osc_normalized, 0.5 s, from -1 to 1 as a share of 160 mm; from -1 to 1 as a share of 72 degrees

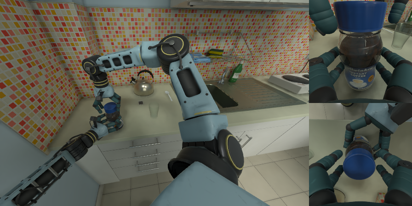R 536 -264 157, 0 1 -100, 68 73 0, 70, tips 18 -43 131, 19 43 131, -19 43 131, -19 -43 131. L 536 -263 77, 26 -95 -17, -96 -26 0, 71, tips 19 43 131, 19 -44 131, -19 -40 131, -19 39 131. Camera 105 -72 512, 46 -64 -62, -81 -59 0

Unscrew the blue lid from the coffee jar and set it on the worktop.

[0.016, -0.038, 0.002, -0.009, 0.002, 0.000, 0.05, 0.000, 0.057, 0.000, 0.000, -0.053, 0.000, 0.000, -0.052, 0.000, 0.000, 0.052, 0.000, 0.000, -0.001, 0.000, 0.000, 0.000, 0.000, 0.00, 0.000, 0.000, 0.000, 0.000, 0.000, 0.000, 0.000, 0.000, 0.000, 0.000, 0.000, 0.000]
